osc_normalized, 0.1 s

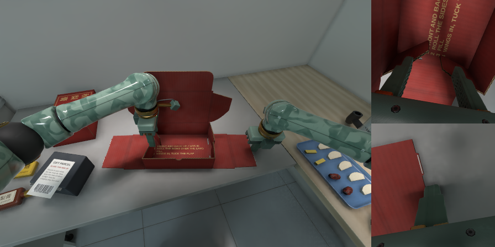R 497 -271 13, 11 2 -99, 1 -100 -2, 0. L 501 115 86, 0 1 -100, -100 0 0, 58. Base. Head 0 48. Camera 146 -1 547, 67 0 -74, 0 -100 0

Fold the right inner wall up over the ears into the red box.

[-0.002, 0.017, 0.044, 0.009, -0.005, -0.001, 0.99, 0.000, 0.000, 0.000, 0.000, 0.000, 0.000, -0.05, 0.000, 0.000, 0.001, 0.000, 0.000]
